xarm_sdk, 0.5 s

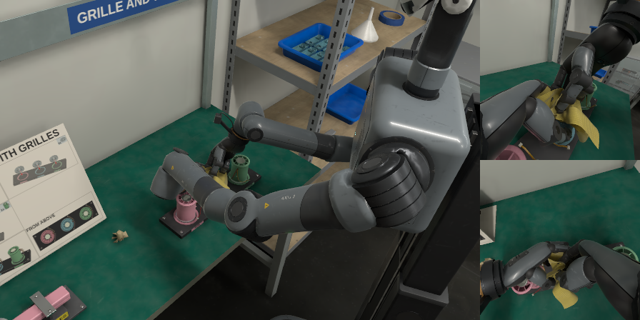R 481 -143 112, 7 74 -66, 47 -61 -64, 0, tips 21 52 117, 25 65 125, 6 47 122, -14 43 56. L 482 -161 66, -62 -35 -70, -50 87 0, 47, tips 16 -16 123, 27 -80 125, 6 -79 125, -13 -42 57. Camera 220 815 1042, 14 -75 -65, -96 -27 10
right.set_servo_cartesian([481.0, -143.2, 111.6, -136.2, -23.1, 16.6])
right.set_gripper_position(0)
right.move_thumb(20.7, 52.5, 117.5)
right.move_index(25.1, 64.6, 124.7)
right.move_middle(5.6, 46.6, 122.5)
right.move_ring(-13.6, 42.8, 56.2)
left.set_servo_cartesian([482.0, -160.9, 66.3, 179.9, -45.8, -150.1])
left.set_gripper_position(418)
left.move_thumb(15.7, -16.0, 123.4)
left.move_index(26.6, -80.4, 124.9)
left.move_middle(5.6, -79.1, 124.6)
left.move_ring(-13.5, -42.2, 57.2)

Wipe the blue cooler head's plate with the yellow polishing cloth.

right.set_servo_cartesian([472.3, -155.9, 109.5, -136.0, -22.8, 16.7])
right.move_thumb(19.8, 61.3, 113.3)
right.move_index(24.2, 49.7, 119.7)
right.move_middle(5.6, 39.3, 117.8)
right.move_ring(-13.4, 42.6, 56.3)
left.set_servo_cartesian([481.8, -160.7, 65.8, 179.9, -45.6, -150.3])
left.set_gripper_position(286)
left.move_thumb(18.4, -42.9, 117.4)
left.move_index(25.6, -64.5, 122.6)
left.move_middle(5.6, -64.1, 120.7)
left.move_ring(-13.3, -41.5, 57.8)
